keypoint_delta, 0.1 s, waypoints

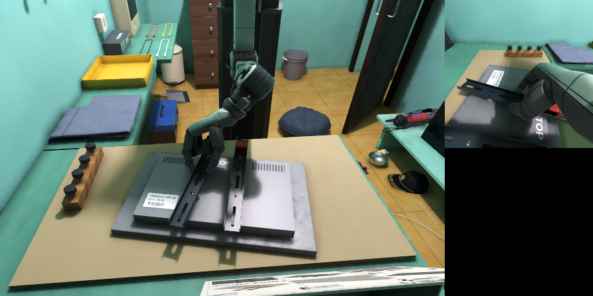R -60 507 555, -9 86 -51, -96 6 27, 16, tips 23 32 148, 24 80 150, 8 54 75, -13 52 68. Base. Camera 595, -1 62 78, 100 1 0

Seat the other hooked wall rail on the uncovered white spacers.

R500501501488500503513498496t500499500i501500500m500500500r500500500 B500500499
